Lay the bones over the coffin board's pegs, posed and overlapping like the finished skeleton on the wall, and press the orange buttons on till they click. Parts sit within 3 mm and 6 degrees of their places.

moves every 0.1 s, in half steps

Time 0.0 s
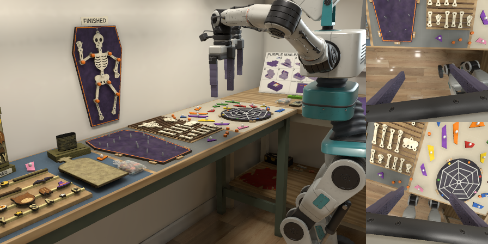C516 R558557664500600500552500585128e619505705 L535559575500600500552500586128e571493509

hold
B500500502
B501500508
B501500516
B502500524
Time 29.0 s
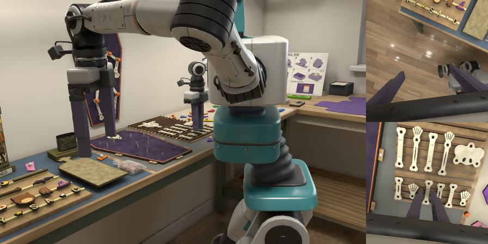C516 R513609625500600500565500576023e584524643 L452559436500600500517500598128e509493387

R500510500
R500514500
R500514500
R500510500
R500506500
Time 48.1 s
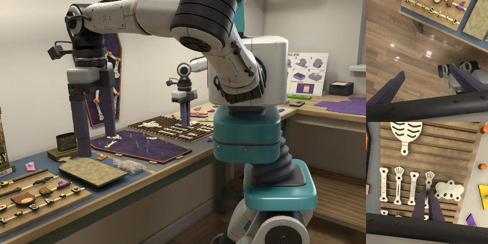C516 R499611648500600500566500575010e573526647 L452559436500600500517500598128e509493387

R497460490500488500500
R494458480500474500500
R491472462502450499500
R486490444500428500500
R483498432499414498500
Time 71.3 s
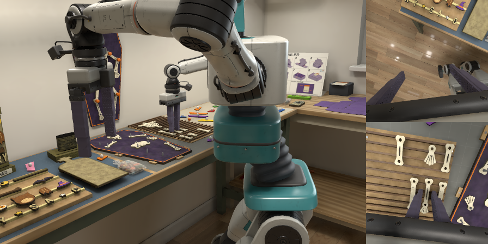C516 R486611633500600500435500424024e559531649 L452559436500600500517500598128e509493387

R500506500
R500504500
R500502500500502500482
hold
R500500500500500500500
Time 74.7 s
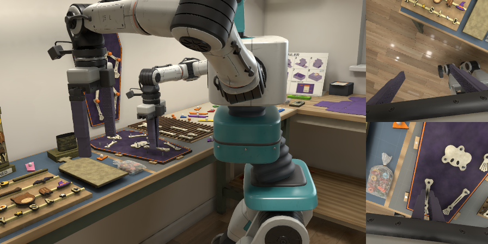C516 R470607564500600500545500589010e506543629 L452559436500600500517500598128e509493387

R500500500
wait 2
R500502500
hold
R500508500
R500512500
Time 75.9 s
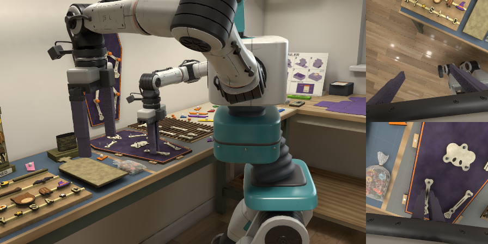C516 R470612564500600500545500589010e507545629 L452559436500600500517500598128e509493387

R500508500
hold
hold
R500500500500500500510
R500500500500500500508
hold
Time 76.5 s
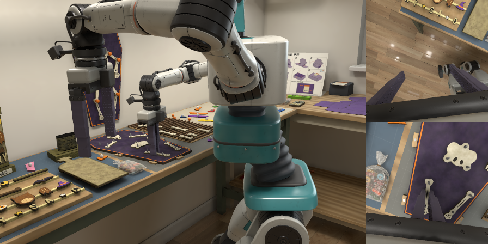C516 R470613564500600500545500589017e507545629 L452559436500600500517500598128e509493387

hold
R500498500
R500486500
R501472502
R508460511500502500500
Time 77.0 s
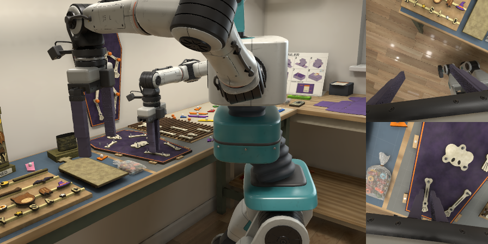C516 R470608564500600500545500589018e507544629 L452559436500600500517500598128e509493387

R519456524500504500500e522474525
R539470548500506500500e549474542
R558488571500510500511
R569498588499512498500
R573500592499512498500
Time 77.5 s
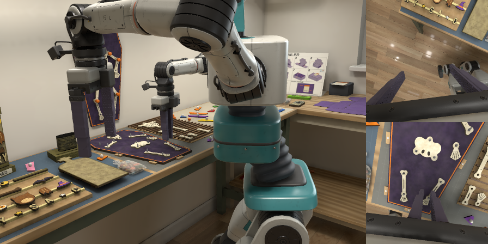C516 R484603582500600500553501585018e524538641 L452559436500600500518500598128e509493387

R574502594500512500500
R575504596502512499500
R575508596501514497500
R573514592501514497500
R565520581502512499500
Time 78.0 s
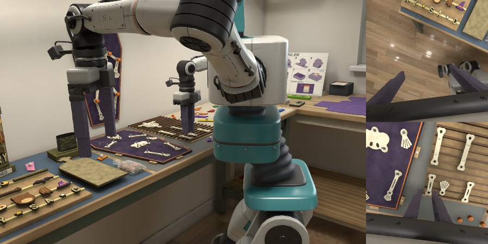C516 R504605607500600500563500578029e563529648 L452559436500600500517500598128e509493387

R552522565502508499500
R530516541500504500500
R512510519500502500500
hold
hold
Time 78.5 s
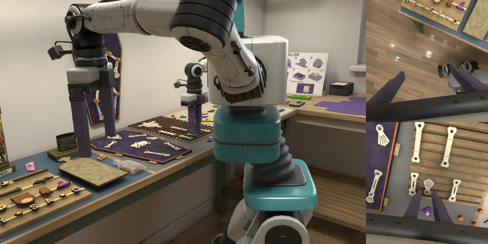C516 R510609614500600499565501576029e576524646 L452559436500600500517500598128e509493387

hold
R500506500500502500500
R500510500500504500500
R500512500
R500512500
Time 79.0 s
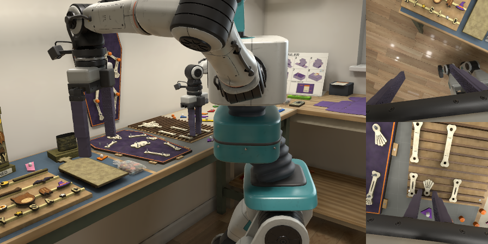C516 R510611614500600500566500575029e576524646 L452559436500600500517500598128e509493387

R500510500
R500506500
hold
hold
R499500498500500500482
hold
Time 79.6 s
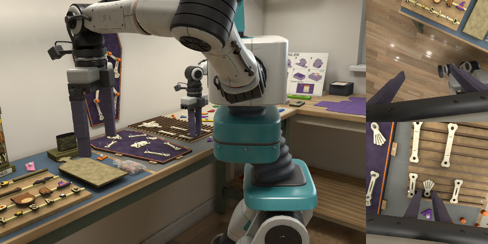C516 R510612614500600500566500575029e575524646 L452559436500600500517500598128e509493387

R500500500
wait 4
R500500500500500500493
hold
hold
R500486500
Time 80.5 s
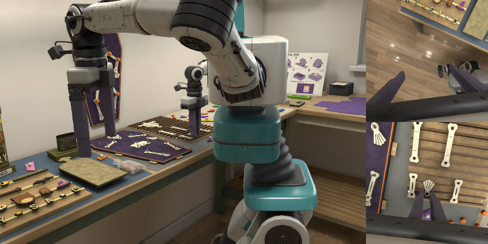C516 R510612614500600500566500575016e575524646 L452559436500600500517500598128e509493387

R497472499
R487460498
R470458495
R440472489
R412490483
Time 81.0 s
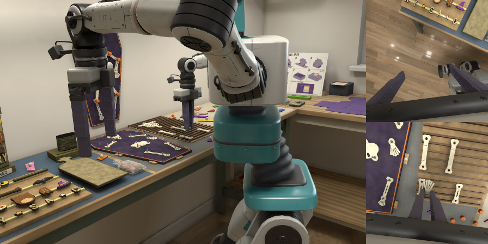C516 R500603612500600499566500575016e569527647 L452558436500600500517500598128e509493387

R392500480
R384502477e377532499
R384500477501502502500
R382498478
R384500477
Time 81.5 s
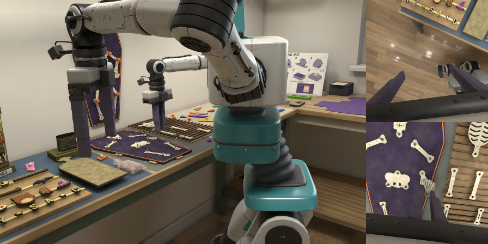C516 R469603606501600499567500574016e536535646 L452558436500600500517500598128e509493387

R384500477
R384500477
R382502478
R382502478e403498436
R383504480501502502500e407494427
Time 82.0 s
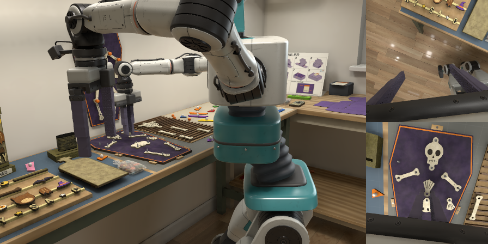C516 R440603601501600499567500574016e508538632 L452558436500600500517500598128e510493387

R386506481502502504500e415496420
R390512481e421498410
R401514484e430496406
R419516488
R452512494
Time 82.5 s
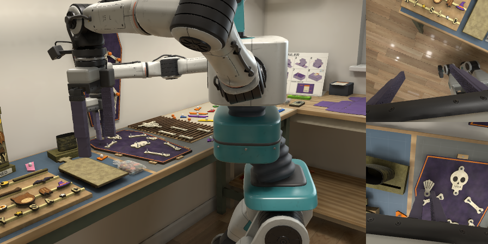C516 R412606595501600499568500574016e487537606 L452559436500600500517500598128e509493387

R477508499
hold
hold
hold
hold
R500502500
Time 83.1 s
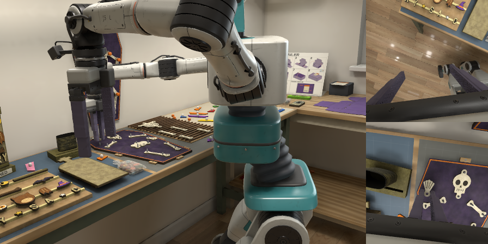C516 R410607595500600500567500574016e485537603 L452559436500600500517500598128e509493387

R500504500500498500500
R498508501
R499512503
R500514500
R500514500
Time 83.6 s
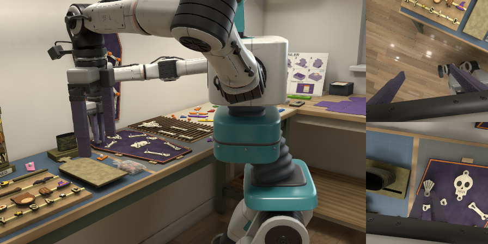C516 R410609595500600500567500574016e485538602 L452559436500600500517500598128e509493387

R500514500
R500516500
R500514500
R500508500
hold
hold
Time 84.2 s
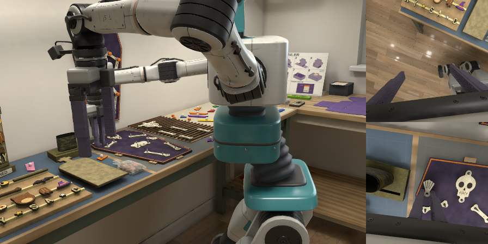C516 R410612595500600500567500574016e485540601 L452559436500600500517500598128e509493387

R500502500500500500510
R500502500500500500508
hold
hold
R500498500
R500486500
